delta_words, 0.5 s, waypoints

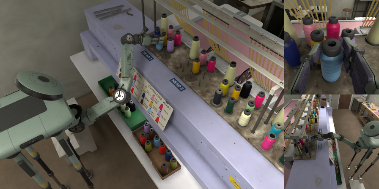R 52 995 1380, 85 32 42, 45 0 -89, 42. Base. Camera 1561, -5 75 66, 100 7 0

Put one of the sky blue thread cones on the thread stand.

R down 18 near 1 tipaway 0 open 15 B500500500
